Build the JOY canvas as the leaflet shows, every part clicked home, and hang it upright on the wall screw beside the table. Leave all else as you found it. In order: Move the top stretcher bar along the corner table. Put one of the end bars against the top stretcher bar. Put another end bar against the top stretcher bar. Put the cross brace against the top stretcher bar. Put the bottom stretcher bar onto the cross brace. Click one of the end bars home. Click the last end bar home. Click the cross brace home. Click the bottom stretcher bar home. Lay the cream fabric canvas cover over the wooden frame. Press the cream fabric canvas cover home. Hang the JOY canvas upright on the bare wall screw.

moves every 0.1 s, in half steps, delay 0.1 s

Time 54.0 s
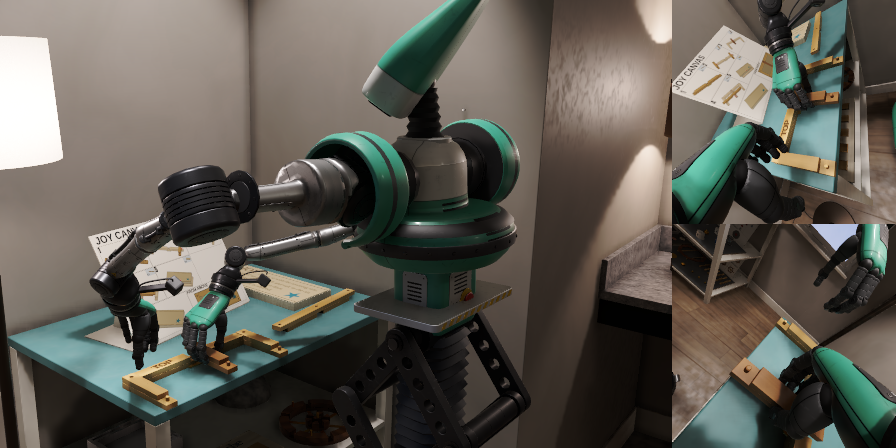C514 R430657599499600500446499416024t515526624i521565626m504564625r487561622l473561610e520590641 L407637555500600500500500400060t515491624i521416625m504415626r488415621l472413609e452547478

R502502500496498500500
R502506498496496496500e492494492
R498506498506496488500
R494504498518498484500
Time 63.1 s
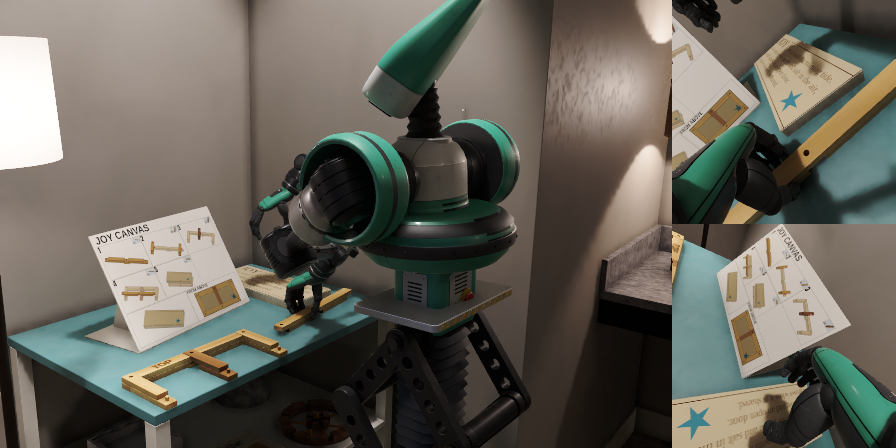C514 R453619722500600500403500477060t515509624i521584625m504584625r487585622l473587609e538563675 L481662680500600500577500436022t516475624i521436625m504439625r487441621l473441609e476592585

L481430462500502500500e431486467
L465438425500504500500e403490438
L448462395500504498500e397498410
L442488381500504498500e406506391
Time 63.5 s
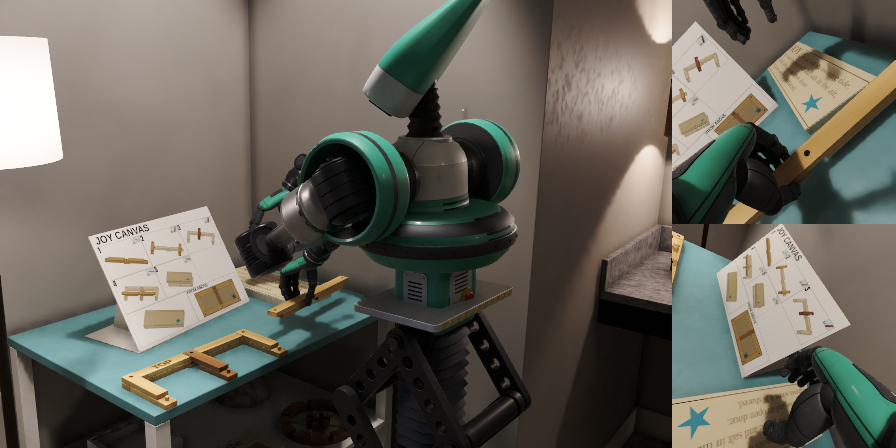C514 R453619722499600500403500477060t515509624i521584625m504584625r487585622l473587609e538563675 L477650674499600501576501435022t517475625i521437625m504439625r488441621l473442609e463590578

L440500375500504498500e418502381
L442502373500504498500t500470490i499516495e428496375
L442500375500504498500e440486371
L442502375500504498500e450478369
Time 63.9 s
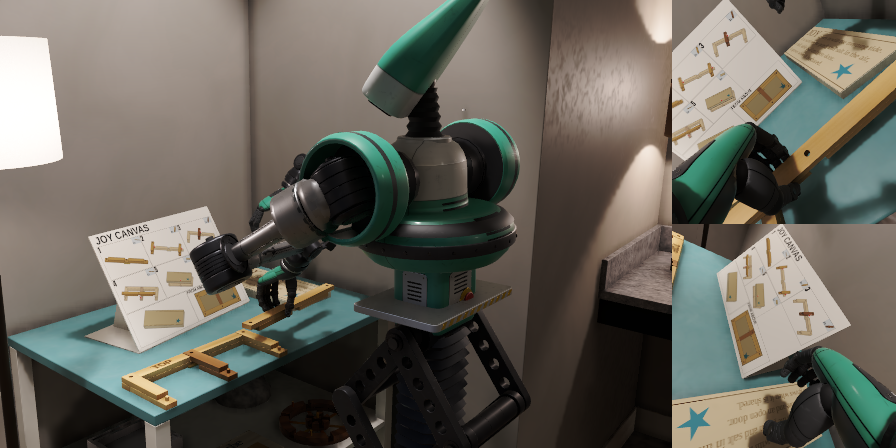C514 R453619722500600500403500477060t515509624i521584625m504584625r487585622l473587609e538563675 L464648646501600502574501433022t516475625i521437625m504439625r488441621l473442609e446590554

L440502375500504498500e462468367
L440502373e474462362
L440500373500504498500e486452362
L442500375500504498500t499470489e498444364
